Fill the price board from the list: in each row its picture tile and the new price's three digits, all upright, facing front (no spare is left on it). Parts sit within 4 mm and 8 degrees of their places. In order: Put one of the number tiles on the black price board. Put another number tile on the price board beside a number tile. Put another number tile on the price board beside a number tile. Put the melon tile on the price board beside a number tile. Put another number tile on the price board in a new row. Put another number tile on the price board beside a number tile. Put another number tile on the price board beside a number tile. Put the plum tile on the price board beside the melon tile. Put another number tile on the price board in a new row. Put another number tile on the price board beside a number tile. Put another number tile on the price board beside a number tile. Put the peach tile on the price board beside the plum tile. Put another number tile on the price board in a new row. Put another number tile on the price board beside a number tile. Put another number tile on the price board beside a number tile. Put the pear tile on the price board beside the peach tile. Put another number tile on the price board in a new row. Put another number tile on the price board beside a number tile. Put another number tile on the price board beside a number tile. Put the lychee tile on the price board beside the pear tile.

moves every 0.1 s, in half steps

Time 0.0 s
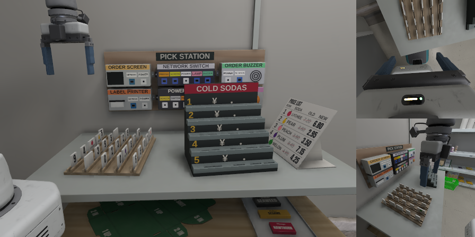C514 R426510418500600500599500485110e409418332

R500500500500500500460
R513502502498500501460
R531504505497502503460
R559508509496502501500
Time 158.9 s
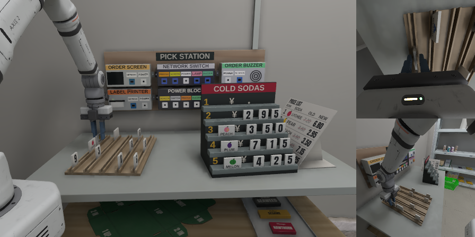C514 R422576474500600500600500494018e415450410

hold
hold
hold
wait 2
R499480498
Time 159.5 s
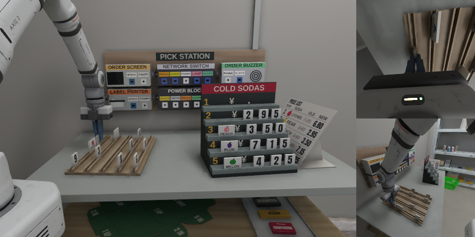C514 R422576474500600500600500494004e415450410

R504460499500502500500
R533448495500508500500
R565452489500516500500
R588452476500526500500
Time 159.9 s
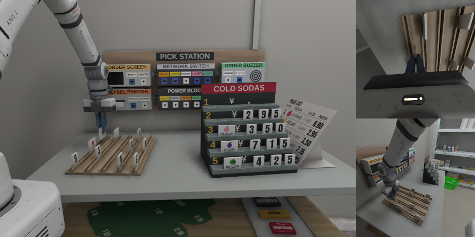C514 R428567473500600500599500489004e418445405

R597452462500532500500
R599452453500534500500
R598456448500536500500
R597458447499536498500
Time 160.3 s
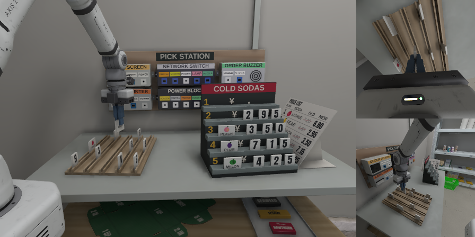C514 R447558464500600501594501466004e427439396

R597460444499536498500
R597462444499536498500
R597464444500536500500
R597464444500536500500
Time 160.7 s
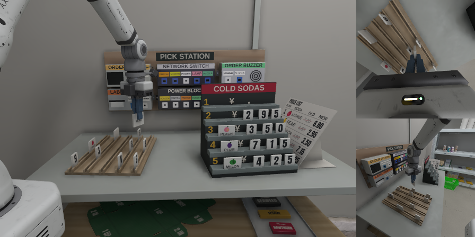C514 R467550453500600501582500443004e434435387

R600464444499536498500
R601468446499536498500
R601470448497536500500
R604470451500536500500
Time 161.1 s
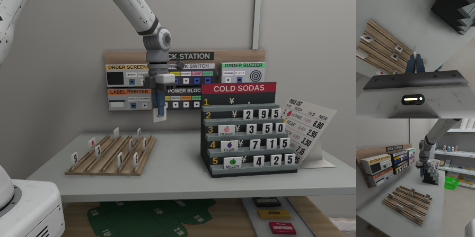C514 R487544442500600500565500424004e441433380

R606472454500534500500
R609476460500534500500
R611480466499536498500
R614486475499536498500
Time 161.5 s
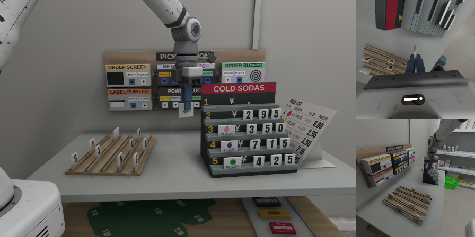C514 R509539433500600500544500410004e450435377

R614492485499536498500
R608502501500536500500
R595510515500534500500
R569514521500528500500
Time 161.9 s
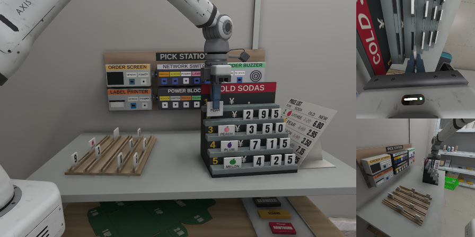C514 R531538432499600500521500402004e463445380

R544514520500522497500
R519508513500512497500
hold
hold
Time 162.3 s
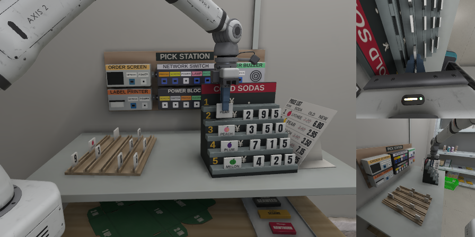C514 R537540435500600499511499401004e467449382

hold
R498506501
R498512504
R500520503
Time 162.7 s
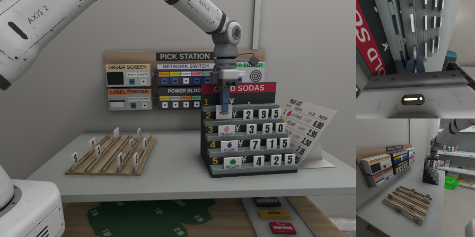C514 R536542436500600499511499401004e467450382

R500524500
R500524500
R500522500
R501512502
